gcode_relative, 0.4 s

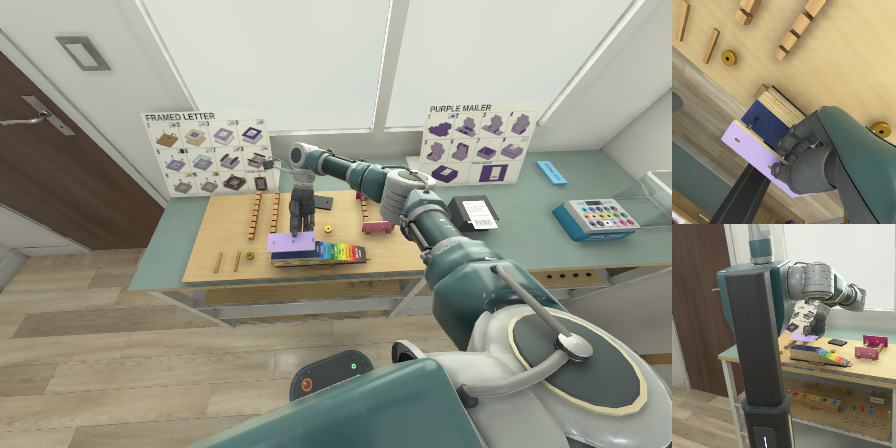R 479 -17 912, -94 31 -17, 22 11 -97, 0, tips 15 41 124, 22 56 125, 5 54 125, -13 51 122, -28 52 109. Base. Head -18 56. Camera 122 -25 1466, 53 -17 -83, -31 -95 0

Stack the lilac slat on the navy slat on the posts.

G91 G1 X-1.3 Y0.4 Z-17.5 A-0.9 B-4.4 C-0.1 S0.0
M100 (middle) 0.6 1.1 0.8
